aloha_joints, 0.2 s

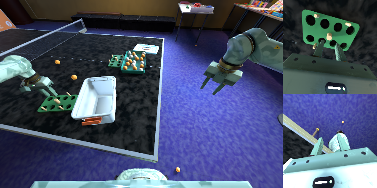R joints 98 62 -83 105 -129 116 46, 487 -330 962, 1 0 -100, -66 -75 -1, 46. L joints 93 56 -100 46 125 -90 19, 548 567 844, 0 -1 -100, -7 100 -1, 36. Torso joints 271. Base. Head 0 50. Camera 171 0 1301, 64 0 -77, 0 -100 0
[1.625, 0.986, -1.745, 0.803, 2.189, -1.576, 0.340, 0.33, 1.713, 1.088, -1.454, 1.838, -2.245, 2.024, 0.794, 0.42, 0.271, 0.000, 0.000, 0.000, 0.001, 0.872]

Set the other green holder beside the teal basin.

[1.601, 1.019, -1.748, 0.872, 2.163, -1.530, 0.358, 0.33, 1.713, 1.088, -1.454, 1.838, -2.245, 2.025, 0.794, 0.42, 0.271, 0.000, 0.000, 0.000, 0.000, 0.872]
